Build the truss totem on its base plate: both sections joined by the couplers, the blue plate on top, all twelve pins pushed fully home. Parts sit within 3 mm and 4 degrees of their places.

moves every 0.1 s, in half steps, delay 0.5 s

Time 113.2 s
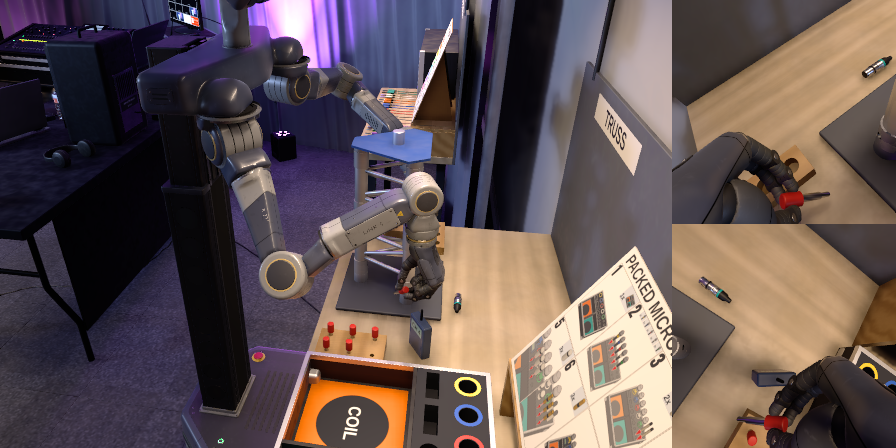C529 R537669490444580521578560483008t515535624i524559626m506557625r490542556l478542551e477645470 L560691600474594477410485540008t515466624i523442625m506445625r490457556l478458551e506612682

R549556537535502510500 L514510471465514509500
R547560536530502510500 L511510469468512510500
R530556530523502507500 L504508472473508508500
R510548526516502505500t502511497i498492497r500501499 L497506476480506504500
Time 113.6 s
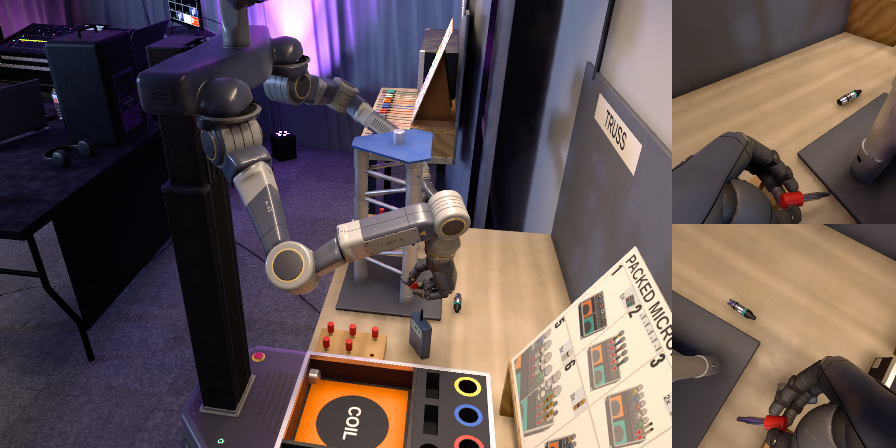C529 R544671495438566542572569499008t515535624i524559626m506557625r490542556l478542551e483640468 L562694593464582456414490550008t515466624i523442625m506445625r490457556l478458551e502628678

R493540523 L492502481490504501500
R479536521502502499500 L492500488
R476532518 L494498494500500500500
R478530515
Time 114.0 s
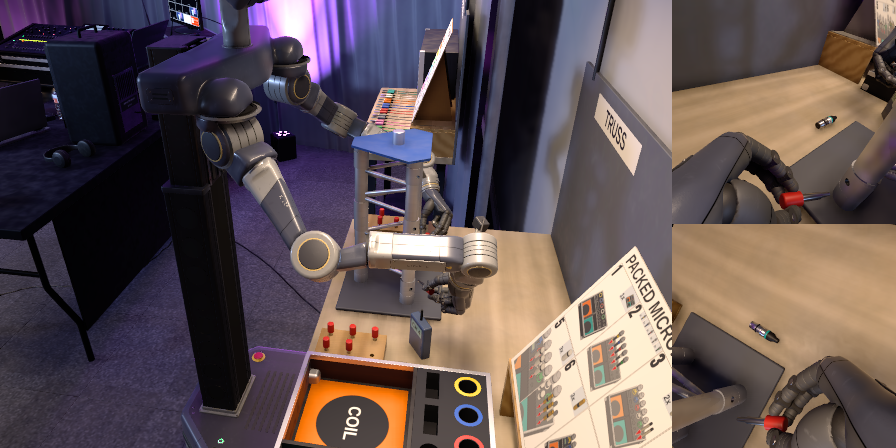C529 R555682503434548558567573516008t515535624i524559626m506557625r490542556l478542551e494637477 L564695586454566441420497560008t515466624i523442625m506445625r490457556l478458551e502641667

R485522511m500496499
R490514507
hold
R496500501
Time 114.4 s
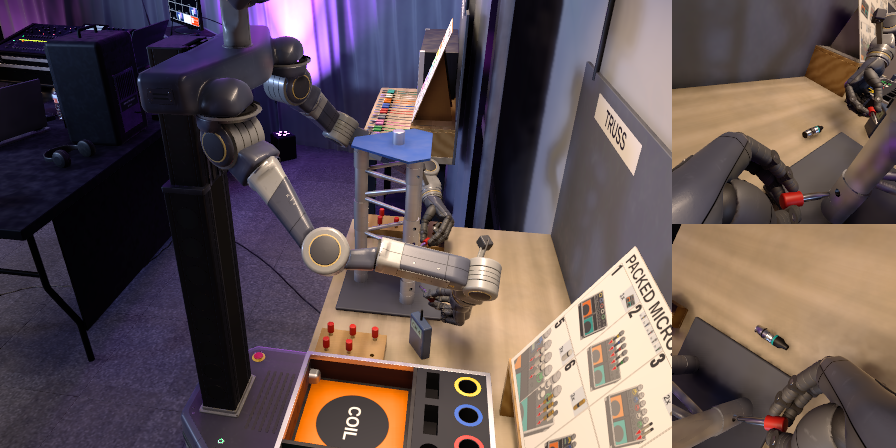C529 R553691508434544561566573520008t516534624i524558626m506557625r490543556l478542551e492642480 L563696582451561438421500562008t515466624i523442625m506445625r490457556l478458551e503643665

hold
hold
R496500499503500501500 L499500498497504503500
R496502501505500503500 L501502496494510506500
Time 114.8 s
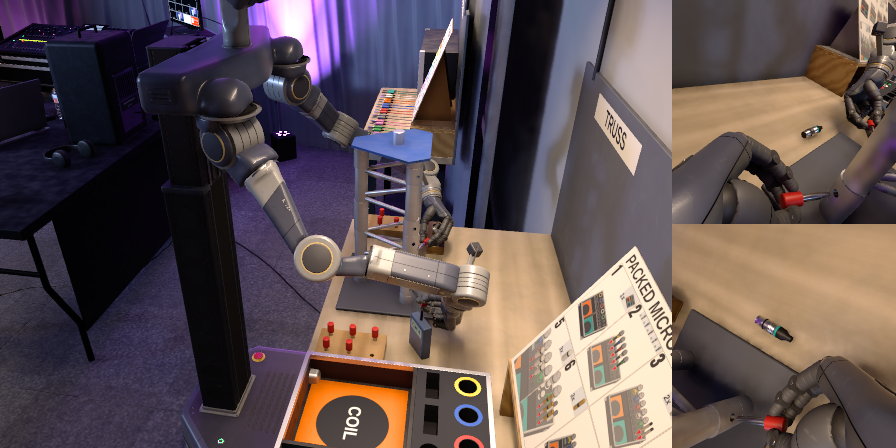C529 R551696510434544561566573520008t516534624i524558626m507557625r490543556l478542551e490644480 L563696582451561438421500562008t515466624i523442625m506445625r490457556l478458551e503643665

R499502503 L501502496492510507500
R499500503503498501500 L497500497495506504500
R495498506 L494498495
R492498509500500500500 L491496492
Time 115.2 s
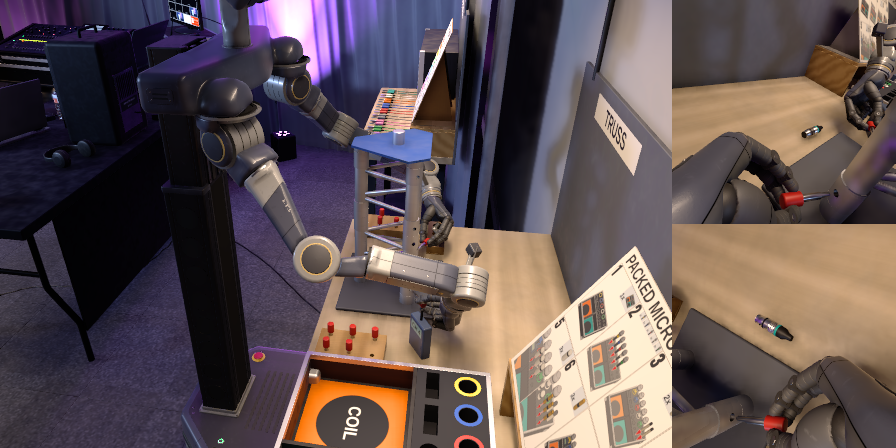C529 R550696510434543561566573520008t516534624i524558626m507557625r490543556l478542551e490644481 L563696582450560438422500563008t515466624i523442625m506445625r490457556l478458551e503643664

R493500511 L489498491
R495498510 L489498491
R493498511 L491500492
R493500511 L491500492
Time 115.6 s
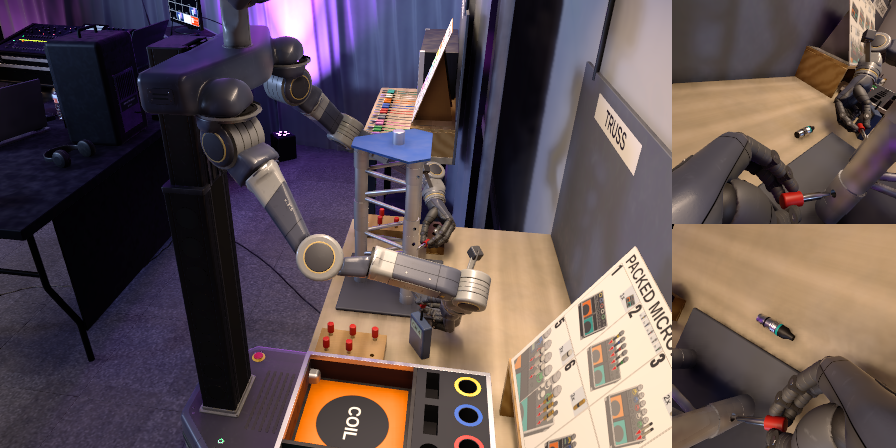C529 R550696511433541562564573522008t516534624i524558626m507557625r490543556l478542551e491644481 L563696581445556438425500566008t515466624i523442625m506445625r490457556l478458551e506644661

R493500511 L491498490
R495498510 L491498492
R495498510 L491498492e505496503
R493498513 L491498490
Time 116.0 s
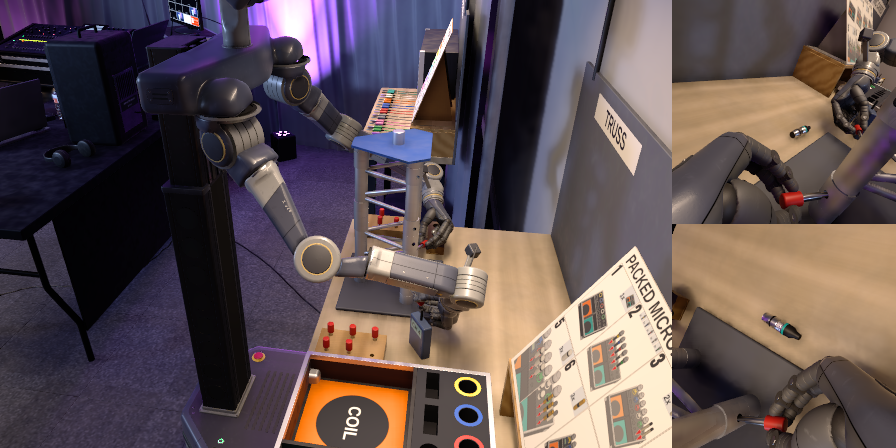C529 R549696514433541562565573522008t516534624i524558626m507557625r490543556l478542551e490645482 L561696579445556438425500566008t515466624i523442625m506445625r490457556l478458551e505644662

R493498513e497500497 L491498492
R493498511 L489498493
R495498510 L491498490
R495500510 L491498490
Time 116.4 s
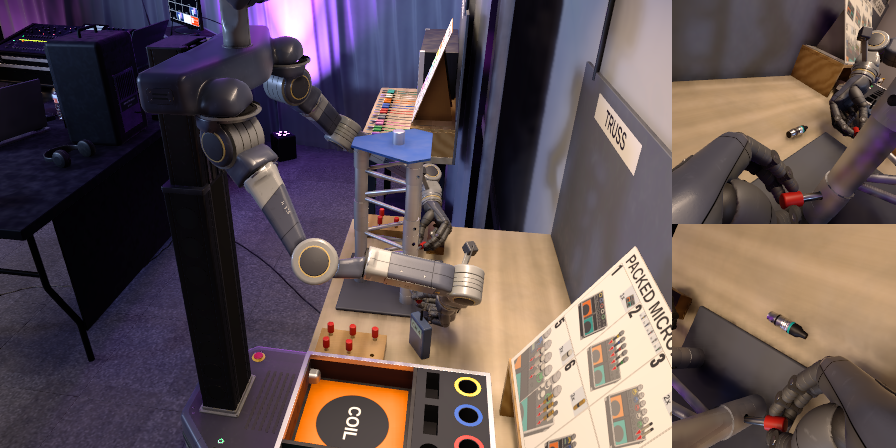C529 R548696516433541562565573522008t516534624i524558626m507557625r490543556l478542551e489647482 L559696577445556438425500566008t515466624i523442625m506445625r490457556l478458551e505645662

R495498510 L491498490
R493498511 L491500492
R493498511 L489500493
R493500511 L489498493
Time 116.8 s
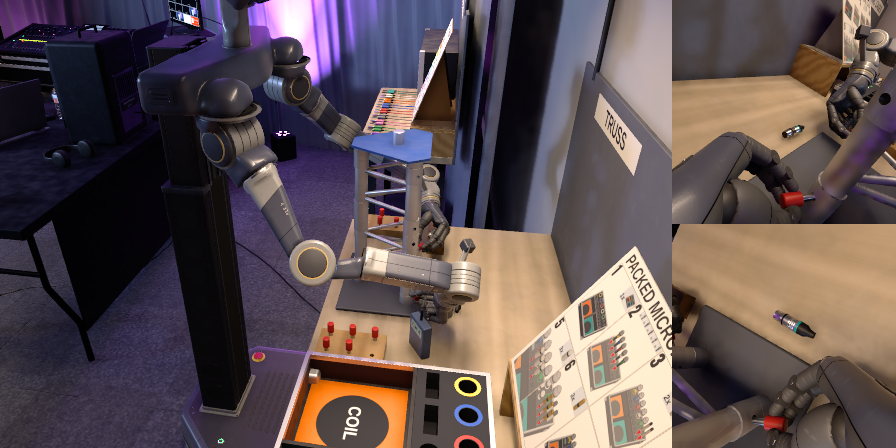C529 R548696518433541562564573522008t516534624i524558626m507557625r490543556l478542551e487647482 L558696575445556438425500566008t515466624i523442625m506445625r490457556l478458551e504645662

R495500510 L493498492
hold
R498498501 L497498499
hold
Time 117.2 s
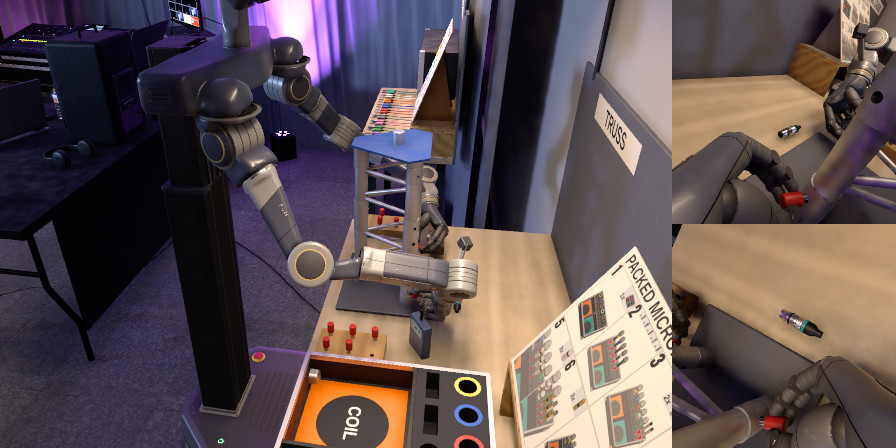C529 R547696521433541562565573522008t516534624i524558626m507557625r490543556l478542551e486649482 L556696574445556438425500566008t515466624i523442625m506445625r490457556l478458551e503645662

hold
R499498503t501506498i500496499m500498499 L496498499t501495498i500502499m500503498
Rt500501500i500499500m500499500 Lt500499500i500501500m500501500
Rt500499500i500501500m500501500 Lt500501500i500499500m500499500
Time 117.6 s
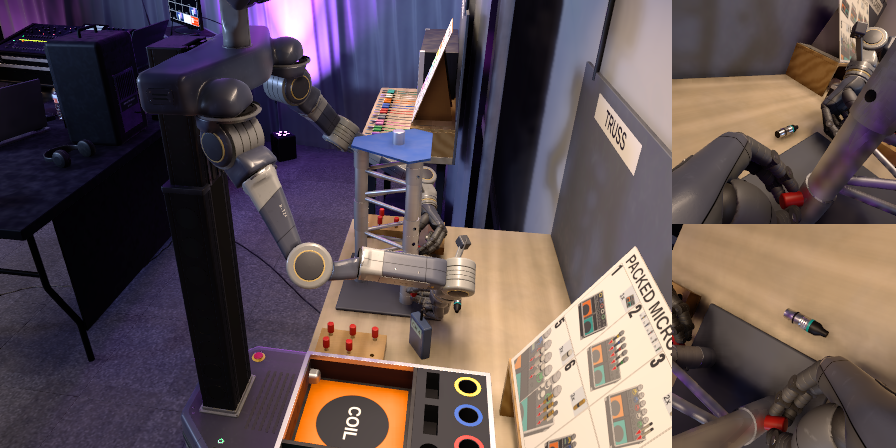C529 R546696522433541562564573522008t516534624i524558626m507557625r490543556l478542551e486649483 L556696573445556438425500566008t515466624i523442625m506445625r490457556l478458551e503646662

Rt500498500i499503500m500503500 Lt500502500i500497500m500497500
Rt500497500i499504500m500504500 Lt500503500i500496500m500496500
R498500501t500493500i500507500m500509500r500499502l500499501 Lt500507500i500492500m500489500r500501502l500501501
R502498493i500507500m500508500r500498504 L504498505m500490500r500502504l500502504
R508496485l501498505 L510496514t500503500r501504505l501503504
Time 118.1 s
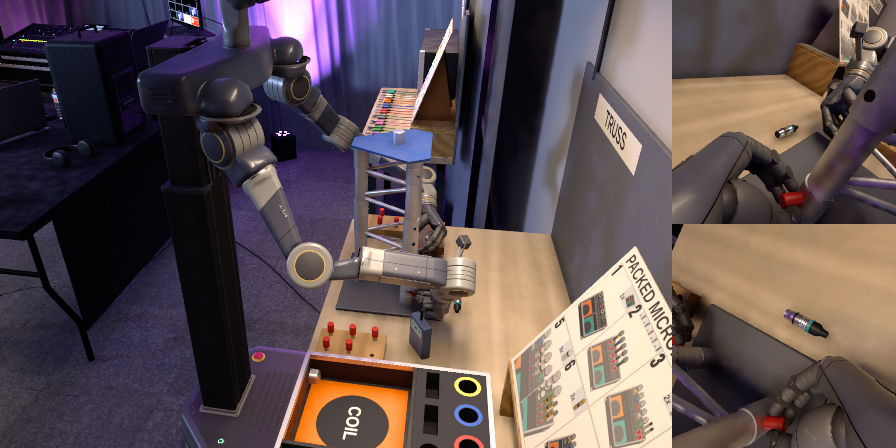C529 R547696522433541562565573522010t515533625i524559626m507557626r490543556l478542551e486649483 L556696573445556438425500566010t515468624i524441625m506444625r490457556l478458551e503646662

R513490473497500499500r500499506l501499503 L517492522502500499500r500501506l501501505
R519484465495500497500 L520488530505500496500r500500503
R524470457488500495500r500500504l500500502 L510484532511502488500r500500502l500500503
R526458456479500492500 L499480532515504481500r500500502e497470532
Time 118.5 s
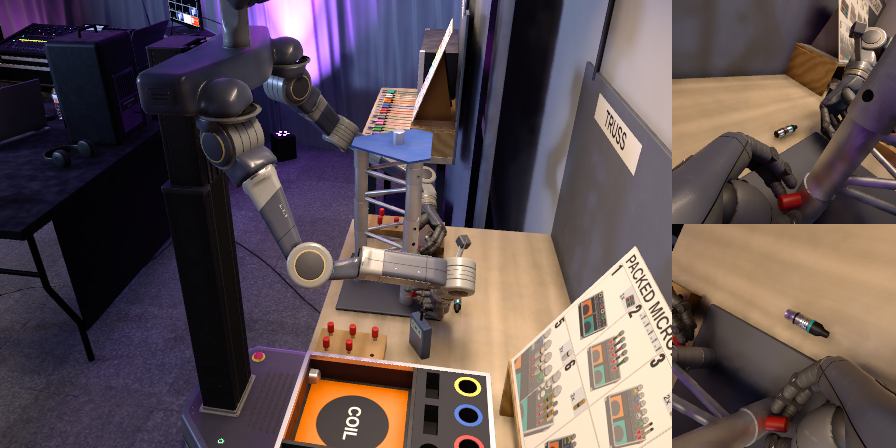C529 R547696522433541562564573522023t515527625i523566626m507566626r490542558l478541552e486649483 L556696573445556438425500566024t515474624i524434625m506435625r490458557l478459552e503646662

R526446456471500488500r500500502 L490478528520504477500l500500502
R527438458466500485500r500500502l500500502 L485476526523504474500r500500502
R529436458466500485500 L482476524525506471500r500500502l501500501
R527438458466500485500 L482478522527506471500
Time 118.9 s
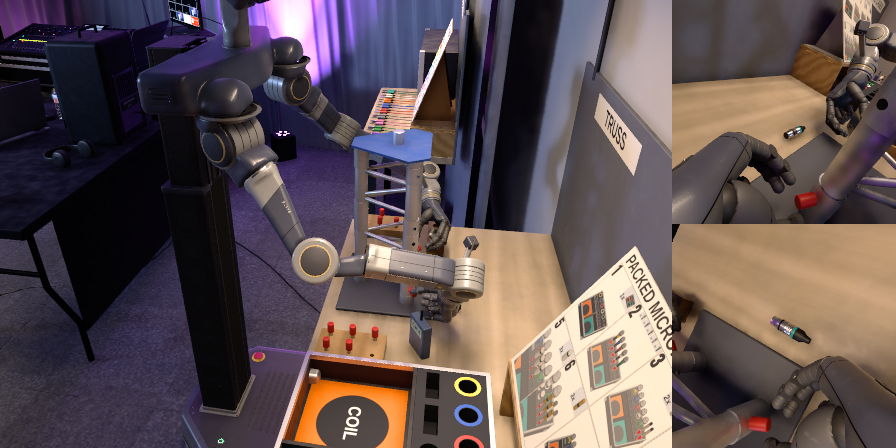C529 R552692513434547559566573517027t515526625i523568626m507568626r490541564l479540556e490644481 L560694580448563442426501567027t515474624i524433625m507432625r490460563l478461558e504643665

R518444457464500486500l501500501 L480482523527506471500
R504452457464500486500e496474472 L480484525525506471500e494448535
R476468457466500485500e475490466 L481486527525504471500
R453482456467500487500l500500501 L479488527525504471500
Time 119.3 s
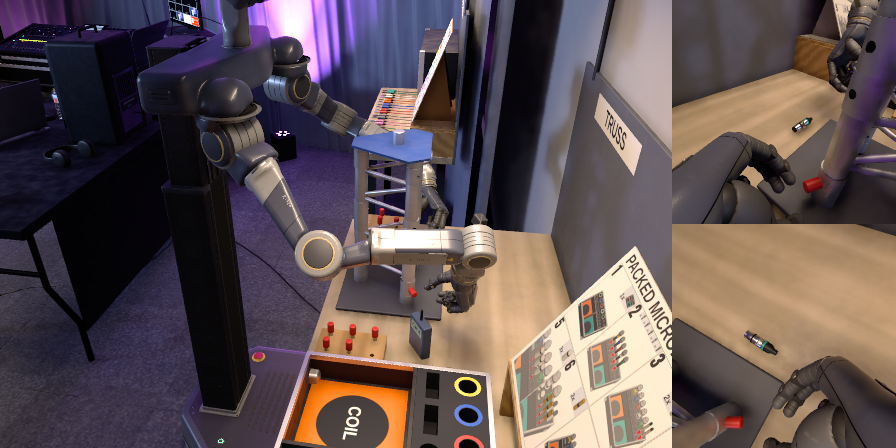C529 R558681504439564547573568501027t515526625i523568626m507568626r490541566l478539558e492638475 L558690585459579454428503570027t515474624i524432625m507432625r490460565l478461559e501635674

R440494456467500487500 L477490526525506473500
R433498454464500486500 L479492525525506473500
R431498454464500486500 L479494527525504471500
R433498458467500487500 L479496527525506471500
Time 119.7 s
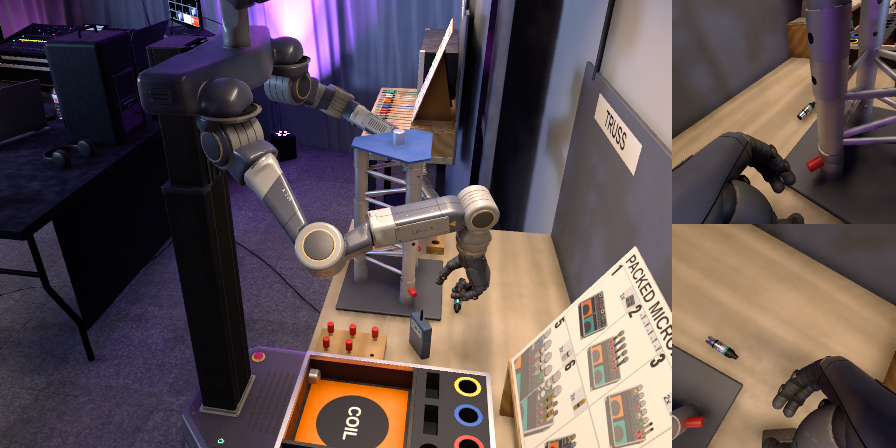C529 R559672494447581527580558484027t515526625i523568626m507568626r490541566l479539559e490633469 L555687592477593473432505573027t515474624i524432625m507432625r490460566l479461560e499623682

R436506469467500487500e435518485 L479498527527506471500
R439516485465500488500e439520492 L479500527527504471500
R442532508465500488500e447526506 L481504527525504471500
R448544527465500488500e457530515 L482508529525506471500
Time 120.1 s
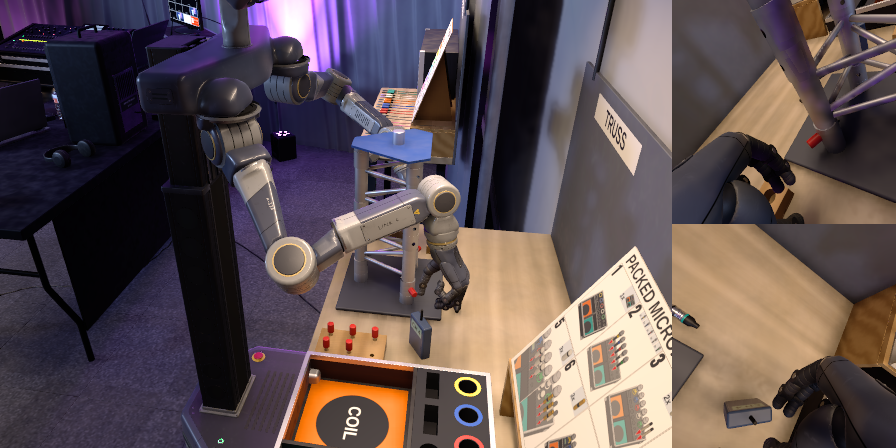C529 R546671483457590504585543470027t515525625i523568626m507568626r490541566l479539560e476638463 L551686598497600491436505576027t515474624i524432625m507432625r490460566l479461560e496614687

R452550540464500486500e466528519 L482510529527506471500
R453552544466500485500 L481512527527506471500
R459552538471500488500 L484516524522504476500
R467550529477500493500 L487520519517502482500
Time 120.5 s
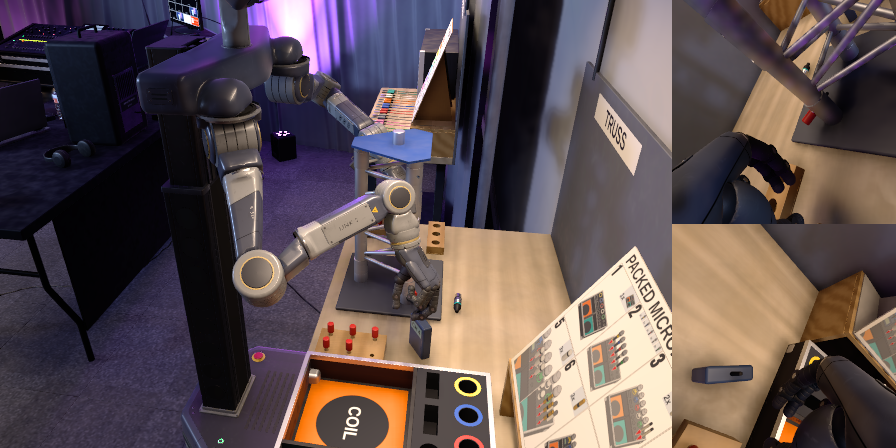C529 R533675478466592481589525461027t515525625i523568626m507568626r490541566l479539560e461644462 L547686605518598510439503579027t515474624i524432625m507432625r490460566l479461560e486620688

R480546517486500496500 L491528511513502488500e479518492
R490542509493500498500 L495532504506502494500e501506497
R496530501 L498528501e506504498
R498518501 L500518500
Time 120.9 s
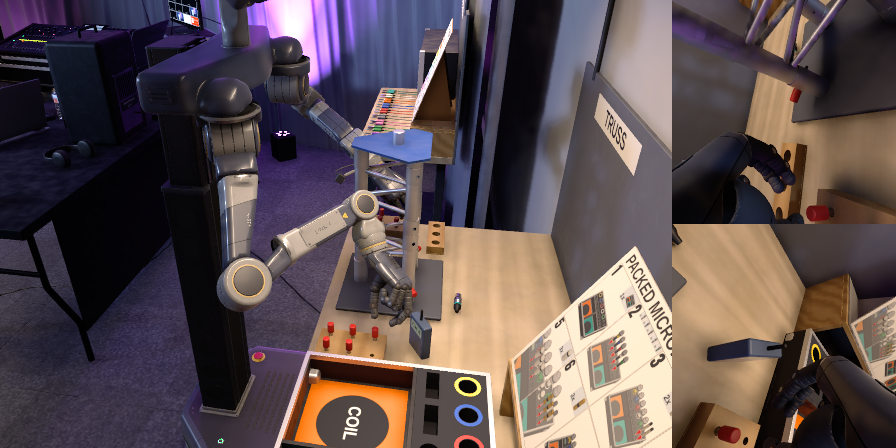C529 R523686486475587458590505457027t515525625i523568626m507568626r490541566l479539560e455649466 L544689611538589526443501582027t515474624i524432625m507432625r490460566l479461560e473629687

R498508501 L498508501
hold
R497500499
hold
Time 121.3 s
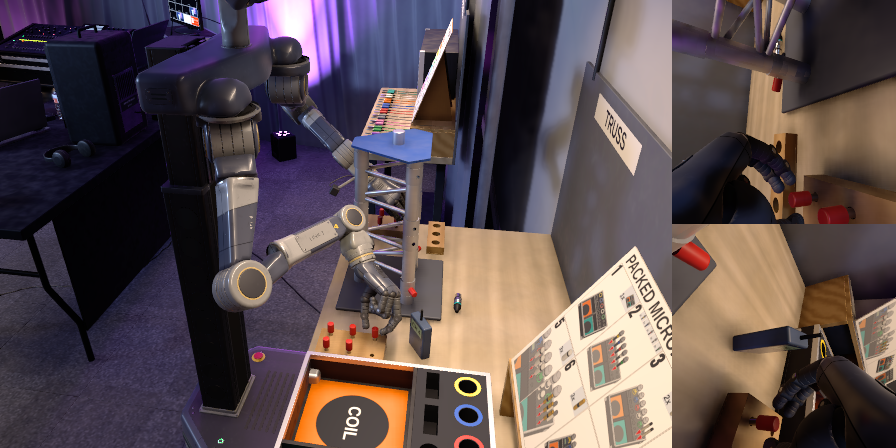C529 R521695488477585452590500457027t515525625i523568626m507568626r490541566l479539560e454651468 L544695613544585530444499583027t515474624i524432625m507432625r490460566l479461560e470631686

hold
hold
Rt500506500i500493500m500494500 L500500500t500496500i500503500m500505500
R497498499 L500500500499500498500
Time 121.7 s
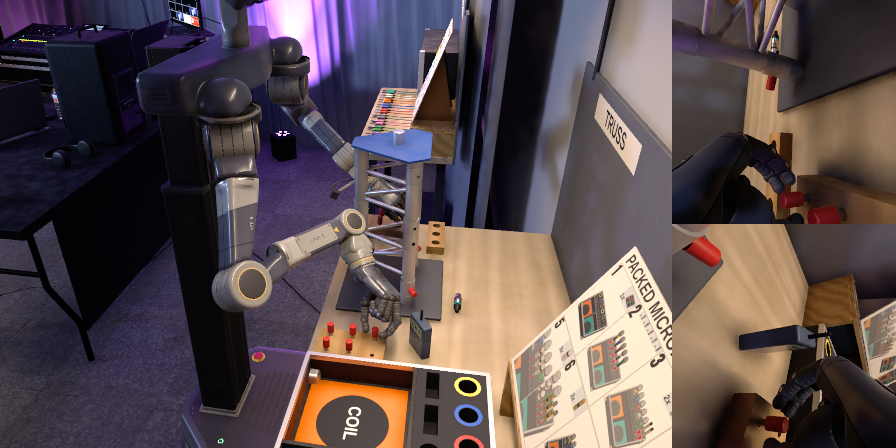C529 R521696489477585452590500457027t515525625i523568626m507568626r490541566l479539560e454651468 L544696613544585530444499583027t515474624i524432625m507432625r490460566l479461560e470632685

Rt500506499i500493499m500494499 Lt500496500i500504500m500505500
Rt500505499i500493499m500494499 Lt500496500i500504500m500505500
Rt500505500i500494500m500494500 Lm500505500
Rt500501500i500497500 Lt500497500i500504500m500505500
Rt500498500i500501499m500495500 Lt500496500i500504500m500505500
Ri500501499 Lt500496500i500504500m500505500
